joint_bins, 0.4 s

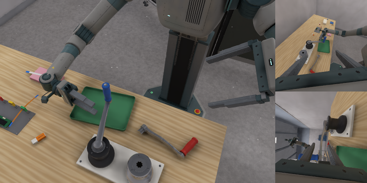R joints 23 38 -23 79 -49 75 3, 590 -193 142, 7 100 -3, -6 -3 -100, 55. L joints 57 54 -19 121 -68 89 6, 494 211 444, 12 -74 -66, -88 -39 28, 128. Torso joints 772. Camera 935 207 905, -53 -29 -80, -47 88 0

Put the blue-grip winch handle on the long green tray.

128 127 127 130 127 126 129 103 128 128 128 128 128 128 128 255 128
